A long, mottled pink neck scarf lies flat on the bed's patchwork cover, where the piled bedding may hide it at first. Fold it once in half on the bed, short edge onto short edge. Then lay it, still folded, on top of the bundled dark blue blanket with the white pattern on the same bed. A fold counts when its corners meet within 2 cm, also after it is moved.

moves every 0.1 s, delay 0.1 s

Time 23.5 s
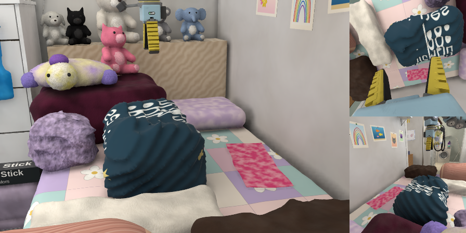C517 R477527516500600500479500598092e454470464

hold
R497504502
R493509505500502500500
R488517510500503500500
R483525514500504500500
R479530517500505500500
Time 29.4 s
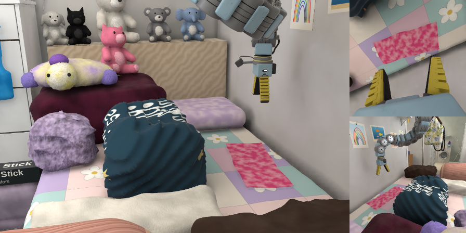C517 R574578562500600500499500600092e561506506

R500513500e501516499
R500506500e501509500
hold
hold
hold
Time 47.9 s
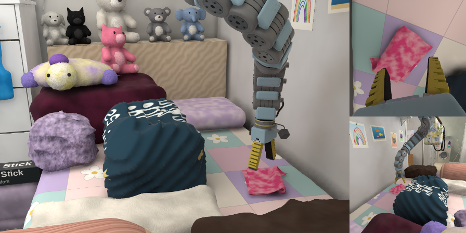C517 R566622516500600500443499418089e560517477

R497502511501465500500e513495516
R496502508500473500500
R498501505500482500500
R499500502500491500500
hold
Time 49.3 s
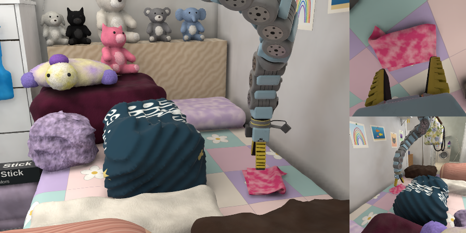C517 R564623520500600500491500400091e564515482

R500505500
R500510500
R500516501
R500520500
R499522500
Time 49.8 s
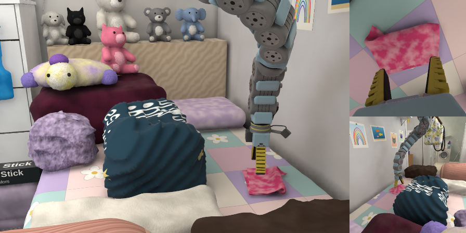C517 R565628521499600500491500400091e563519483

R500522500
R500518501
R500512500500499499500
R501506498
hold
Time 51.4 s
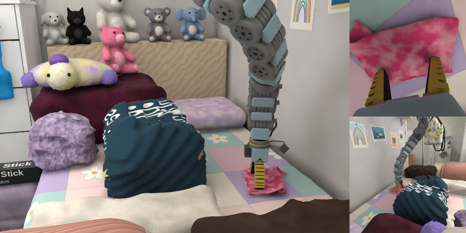C517 R564641520500600500492500400091e558531486

R500500500
hold
hold
hold
hold
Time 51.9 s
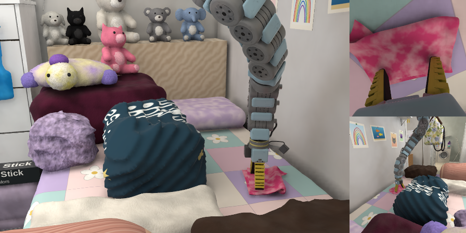C517 R565641521500600500492500400091e558531486

hold
R500501500
R499502500
R496501499
R492501498
R488502498
R485502497
R482501496
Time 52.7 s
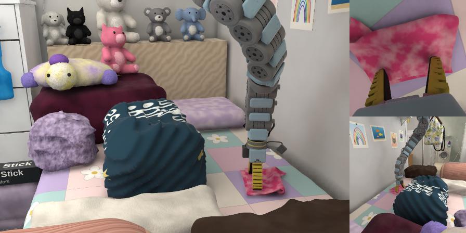C517 R562641520500600500492500400091e557531485

R482501496
R483501496
R482501495
R481501494
R482502494
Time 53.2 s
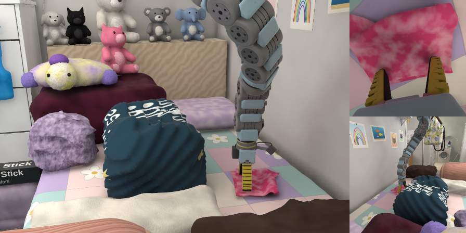C517 R553641519501600500492500400091e553532481

R484502495
R485501495
R487501496
R490501498
R494501499
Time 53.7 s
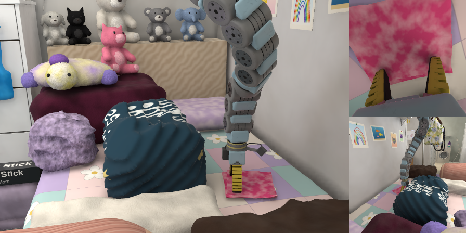C517 R544641516500600500492500400091e547534477

hold
hold
R499497500
R499493500
R500487501500501501500
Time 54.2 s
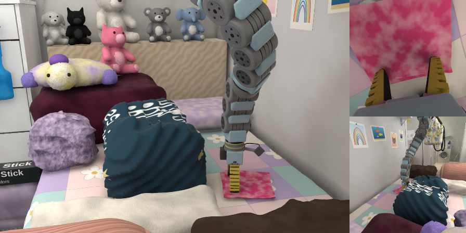C517 R543640516500600500492500400091e548533477

R501483503500501501489
R501482511
R499483521500500500475
R500484529
R500485533500500500476
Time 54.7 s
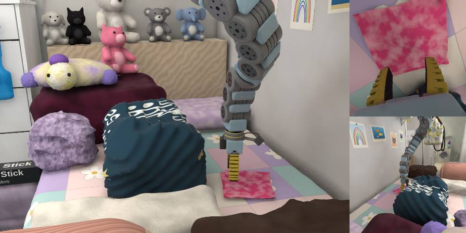C517 R543631523500600500491500400064e550528481

R500485533
R500486532499500500486e503495526
R500489525e503496522
R501492519e502497515
R500496508
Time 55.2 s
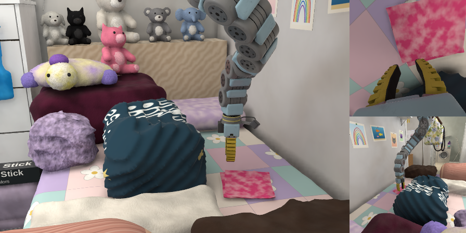C517 R543624538500600500491500400041e551526492

hold
hold
hold
hold
R499501501501503500497
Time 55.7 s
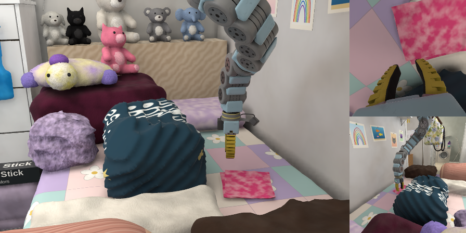C517 R543623540500600499491499400041e552526494

R498502501501507500495
R496503501500511500500
R496503501500514500497
R495503502500516500500
R495504501500517500496
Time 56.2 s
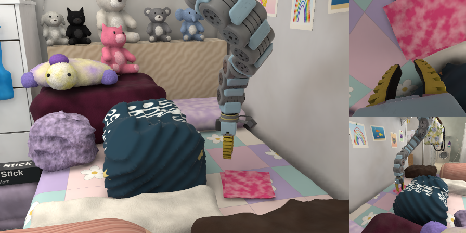C517 R542624541500600500473500404035e549528492

R495504502500517500500
R495503502500517500496
R495503502500517500500
R495504502500517500497
R495504502500517500500
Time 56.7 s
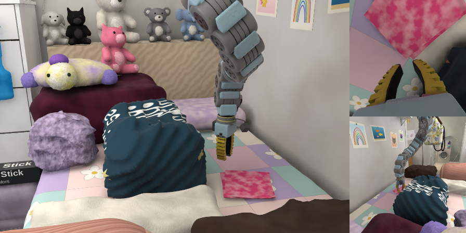C517 R539627541500600500440500420027e541534491

R495503502500517500496
R495504501500516500500
R496506500500515500500
R497509500500512500500
R498511500500508499500e495506503
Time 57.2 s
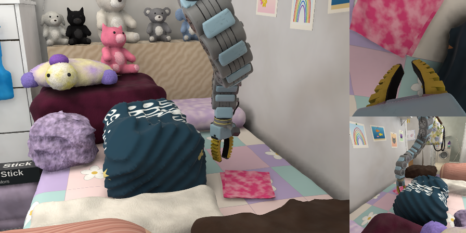C517 R536630542499600501420500440024e534538491

R499514500
R500515500500501500497
R500513500
R500508501
R499504501
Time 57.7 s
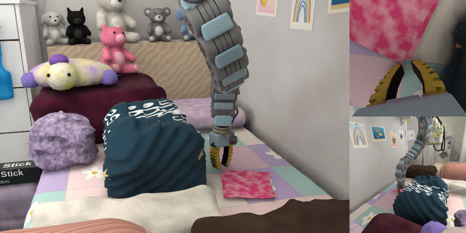C517 R536637542500600500418500443023e533541494

hold
hold
hold
R501500499500500500497
R502501498
R503501497
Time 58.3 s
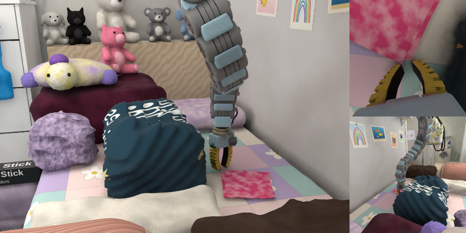C517 R536637542500600500418500443022e533541494

R502501497
R501502498
R500503499
R500504500
R500504500
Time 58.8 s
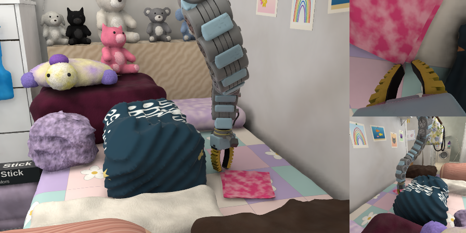C517 R537638541500600500418500443021e533542493

R500503500
R500503500
R500503500
R500503501500500500497
R500500500500500500508
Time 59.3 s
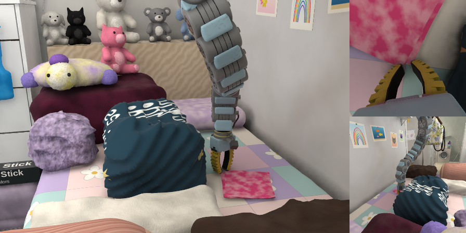C517 R537640541500600500418500443021e533542494

R500499500500500500490
R500500499500500500497
hold
hold
hold
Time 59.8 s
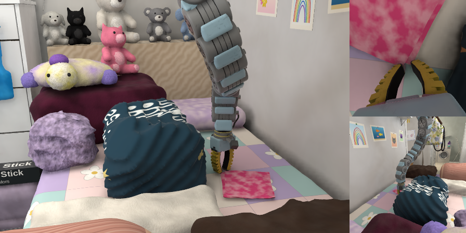C517 R537640541500600500418500443019e533542494

R500501501
hold
R500501500
hold
hold
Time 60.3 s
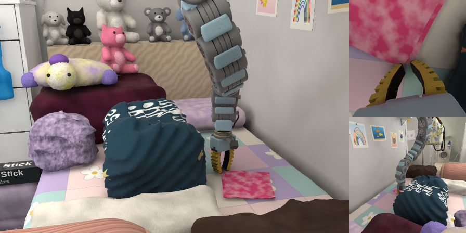C517 R537640541500600500418500443018e533542494

R499501499500500500495
R498501498500500500491
R497502498
R498501499500500500496
R498501498
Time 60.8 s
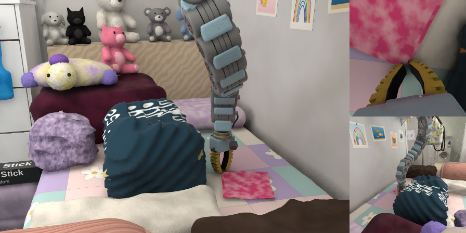C517 R536640541500600500418500443004e532543493

R498501498
R498501499
R498501499
hold
R498500499
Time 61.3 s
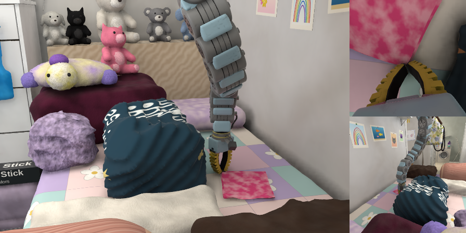C517 R535640540500600500418500443004e531543493

hold
hold
hold
R500501500
hold
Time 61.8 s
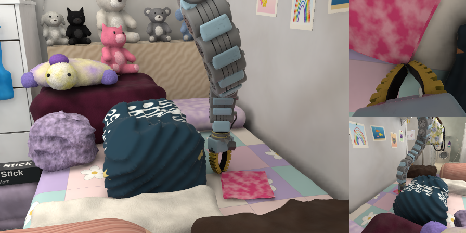C517 R535640540500600500418500443004e531543493

R500500500500500500496
R500499500
R500496500
R501490499500499500508
R503484497500497500500
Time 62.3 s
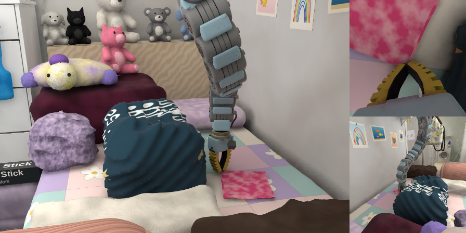C517 R535639540500600500418500443000e531542492

R505479495500495500510
R506474492500493500500
R508476484500491500505
R508481479500488501500
R509488475499485501504
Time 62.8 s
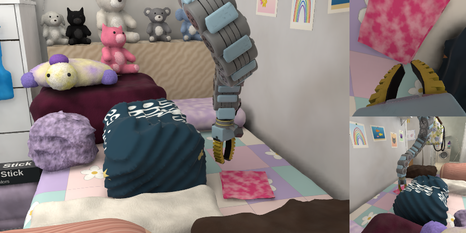C517 R538627535500600501426501433020e537535485

R510492471500484500500
R510494468500483500504
R510495467500483500500e521477481
R510495469500483500505e521476483
R511495468499483500500
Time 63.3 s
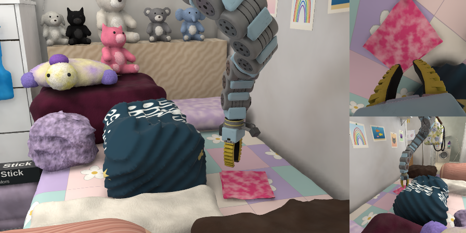C517 R544622518500600501451501413034e547524473

R509495469500483501504
R511494469500483500500e512479485
R511494470500484500504e502484480
R509495469500484500500e498486478
R507496474500486500500e493490478
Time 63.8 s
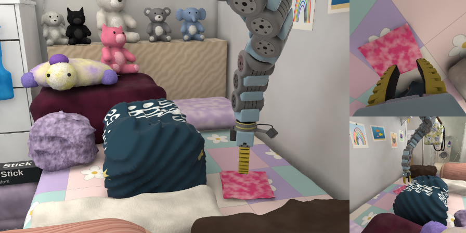C517 R550619500500600501484501401046e553511462

R507497479500489500500
R503499487500493500500
R502499494
R501500500500499500503
hold
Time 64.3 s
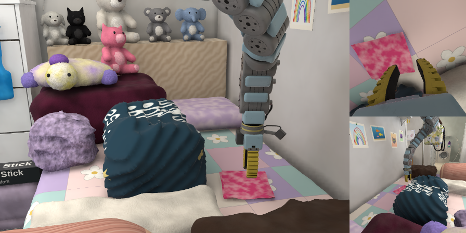C517 R552618493500600500495500400050e548510455

hold
hold
hold
R502509500e494514498
R503520501500501500500e486527497
R502531502
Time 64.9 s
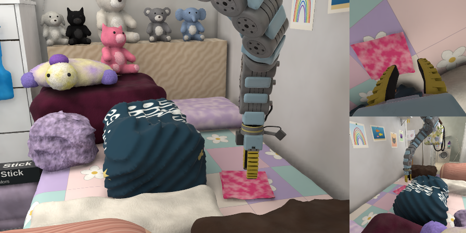C517 R553621493500600500495500400050e545516455

R502537500499501499500
R501532499499501499500
R500525500
R500516499
R500510499
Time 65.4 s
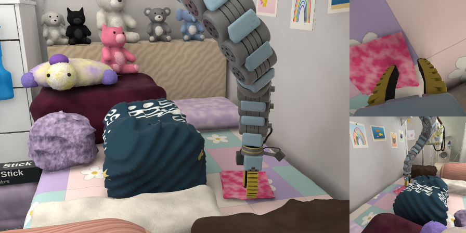C517 R553637494500600500494500400050e541529458

R500506499
R500504501
R500502500
R500502500500500500460
R500503500500500500460
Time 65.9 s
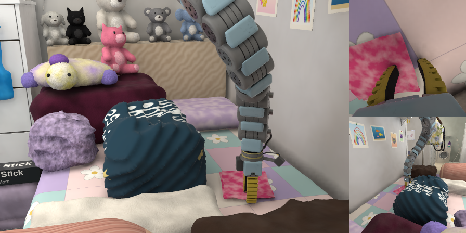C517 R553640494500600500494500400049e540531458

R500503500499500500460
R499504498499500500460
hold
R500501499
R500500500
